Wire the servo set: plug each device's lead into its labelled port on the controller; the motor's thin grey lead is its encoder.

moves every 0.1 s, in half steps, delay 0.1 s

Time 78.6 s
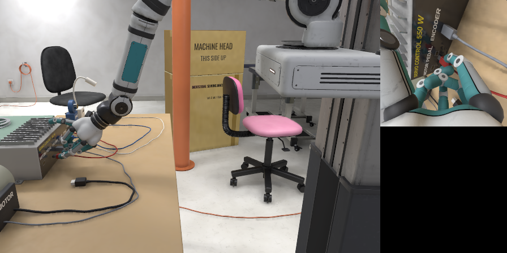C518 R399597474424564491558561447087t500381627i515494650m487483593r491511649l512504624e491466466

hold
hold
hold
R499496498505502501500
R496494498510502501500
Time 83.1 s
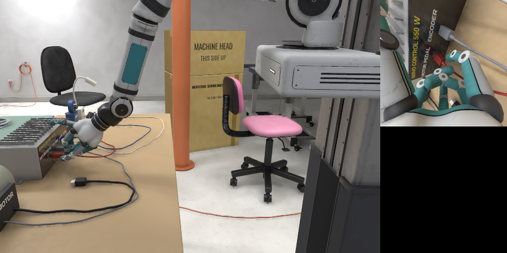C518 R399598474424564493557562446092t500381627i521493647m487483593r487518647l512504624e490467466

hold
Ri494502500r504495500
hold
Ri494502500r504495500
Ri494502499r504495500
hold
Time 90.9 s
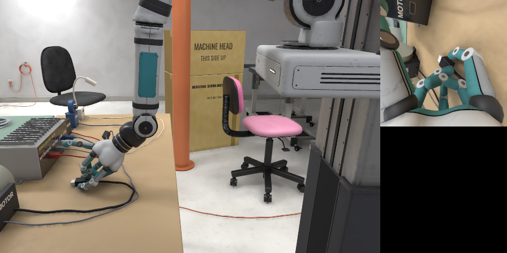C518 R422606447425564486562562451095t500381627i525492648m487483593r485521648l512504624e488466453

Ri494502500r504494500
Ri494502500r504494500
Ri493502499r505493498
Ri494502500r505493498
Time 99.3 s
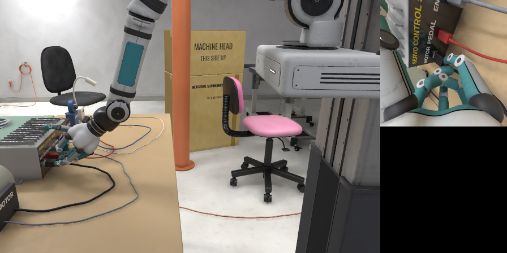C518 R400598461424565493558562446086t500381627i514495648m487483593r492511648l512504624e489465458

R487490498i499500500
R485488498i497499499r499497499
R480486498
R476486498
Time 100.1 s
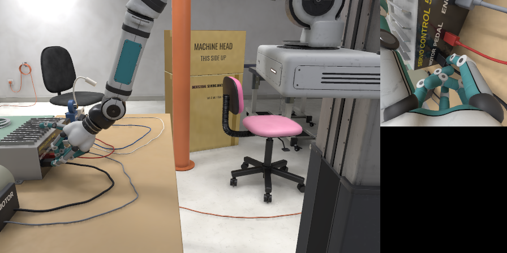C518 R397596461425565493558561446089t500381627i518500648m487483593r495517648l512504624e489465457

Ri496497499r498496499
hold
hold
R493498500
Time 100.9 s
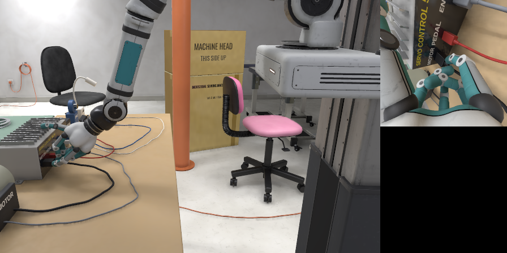C518 R399598461424564493557562446087t500381627i515498648m487483593r493513647l512504624e489465457

R511500503
hold
hold
Ri506497500r495504500
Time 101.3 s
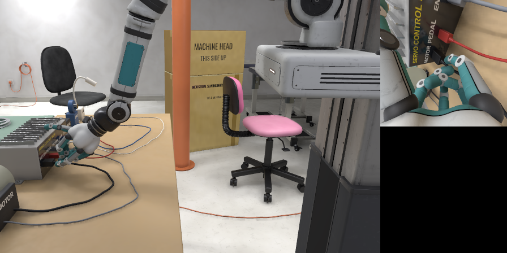C518 R400598461424564493557562446087t500381627i514497648m487483593r493512647l512504624e489465458

hold
Ri506497500r495505500
Ri506497500r496505500
Ri506497500r496505500
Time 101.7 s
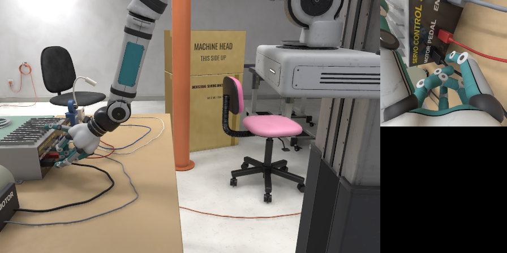C518 R400598461424564493557562446091t500381627i520494648m487483593r488517647l512504624e489465458

Ri506498500r496505500
Ri506498499r496505499
Ri506498499r496505500
hold
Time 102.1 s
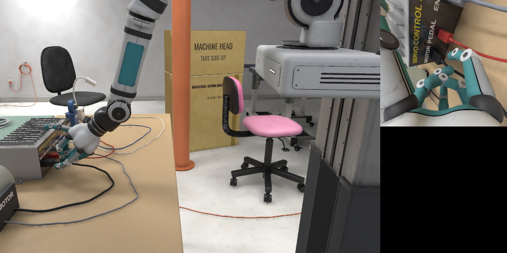C518 R400598461424564493557562446096t500381627i526491647m487483593r484522646l512504624e489465458

hold
hold
R507484500
R513466502
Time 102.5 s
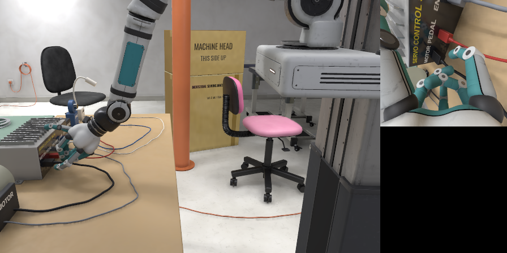C518 R401597461424564493557562446097t500381627i529490647m487483593r482524647l512504624e489464458

R523446503
R535438504
R550432505
R560434506
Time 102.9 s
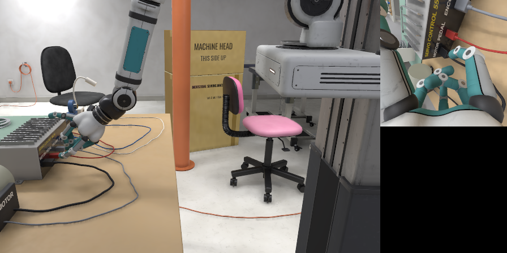C518 R408585462423564493557562446097t500381627i529490647m487483593r482524647l512504624e493450458

R558444507
R551456506
R538470505
R525480503
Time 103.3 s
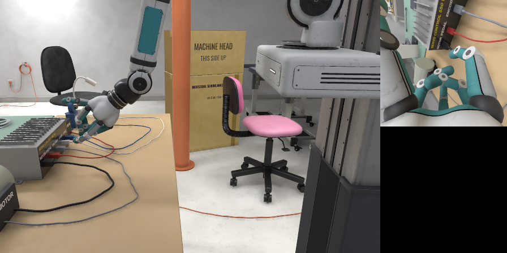C518 R418575463424564493557562446097t500381627i529490647m487483593r482524647l512504624e499439459

R513488502
hold
R503498501
hold
Rt500501501i508497500m501501508r496506499l496499506
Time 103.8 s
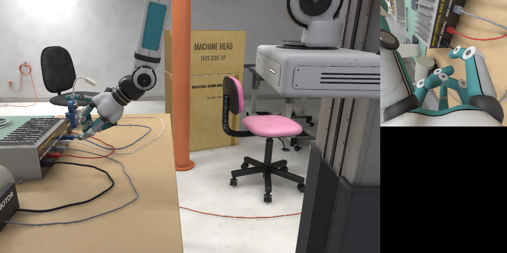C518 R420574463424564493557562446097t500381627i529490647m487483593r482524647l512504624e500438459

Rt500514511i514496503m503504512r492511502l490497510
Rt500521516i515495503m503504512r491512503
Rt500520514i515495503m504505512r491512503l489496510
Rt500516509i515495501m504505511r491513501l488496509
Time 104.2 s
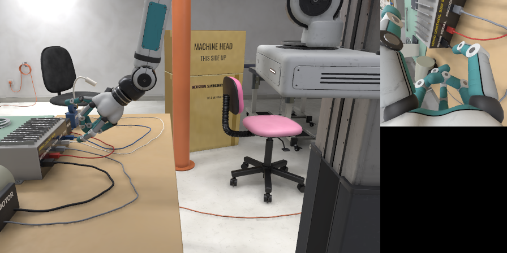C518 R420574463424564493557562446092t500399641i544486650m490487606r473536649l503501634e500438459

Rt500507505i515495501m504506512r491513501l488496509
Ri515495500m505506511r491513500l487496508
Rt500500501i515495499m505507511r491513499l487496507
Ri515495498m506507511r491513499l486495507
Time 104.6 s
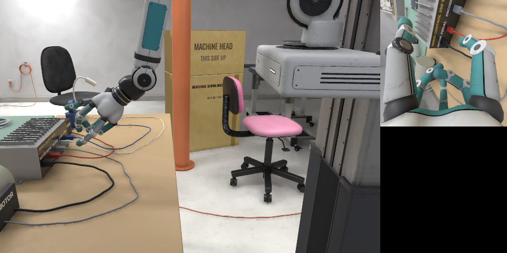C518 R420574463424564493557562446094t500406646i561480650m495493619r463551650l489496644e500438459

Ri513496498m506508510r492511498l486495506
Ri510497499m506508510r494508499l486495506
Ri507498499m506509509r495507499l485495505
Ri506498500m507509509l485495504
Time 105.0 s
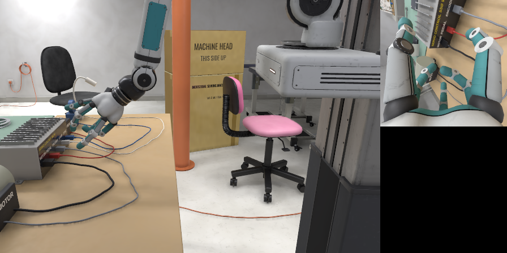C518 R420574463424564493557562446100t500406646i575476649m502502631r455562649l472491651e500438459

Ri506498499m507510508r496505499l485495503
Ri506498499m507510508r496505499l485495502
Ri506498499m508511507l484495501
Ri505498499m508511507r497504500l484495501
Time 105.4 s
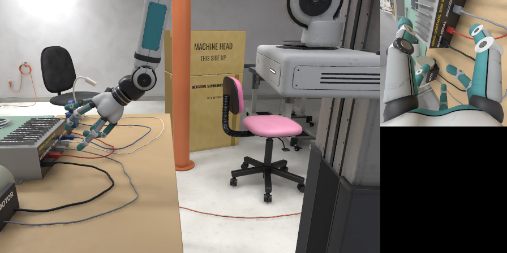C518 R420574463424564493557562446114t500406646i582473648m510514640r451568648l455485654e500438459

Ri504499499m508511506r497504499l484495500
Rm508512505r497504499l484495499
Rm509512504l485495498
Rt500501500m509512504l487496498
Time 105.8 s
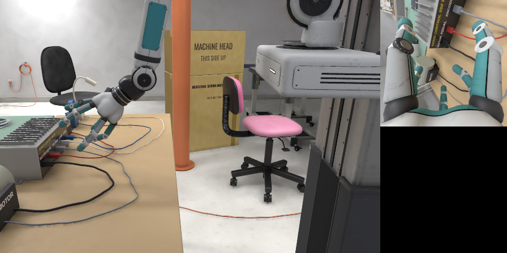C518 R420574463424564493557562446129t500406646i585472647m519527647r447573647l436479654e500438459

Rm509512503l488496497
Rt500502500m509513502l490497497
Rm509513501l492497497
Rt500502500m509513500l492497496
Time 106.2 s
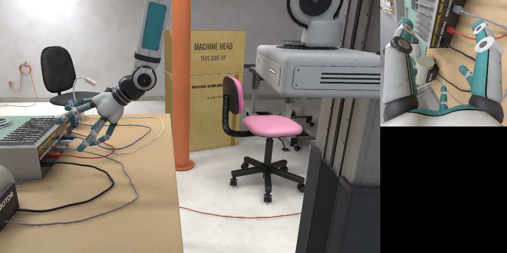C518 R420574463424564493557562446140t500408646i585472647m530542650r447573647l424475651e500438459

Rm510513500l492497496
Rt500502501m510513499l493498497
Rm510513498
Rm508511498
Rm506509498
Rm504506499
Rm504505500
Rm503504500
Rm503504499
Rm504505499
hold
Rm502503499
done
